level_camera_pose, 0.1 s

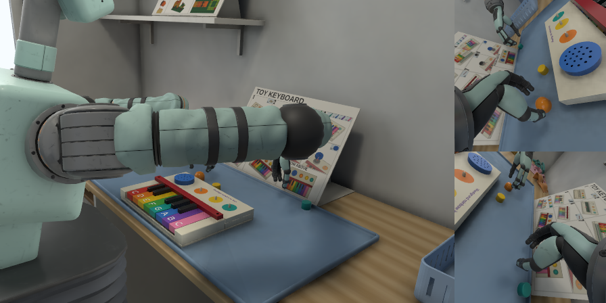R 161 396 959, -1 100 0, -28 0 96, 34, tips 13 16 104, 18 62 105, 3 63 105. L -67 424 1114, 0 100 0, -94 0 35, 44, tips 13 -11 104, 18 -67 105, 3 -67 105. Base. Camera 474, 1 32 95, 100 -4 0
R540599490499600500472500596034t500500500i500500500m500500500 L483606529500600500406500535044t500500500i500500500m500500500 B500500500

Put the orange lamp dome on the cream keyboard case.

R553600487500600500479500598033i500500499m500499501 Li500501500
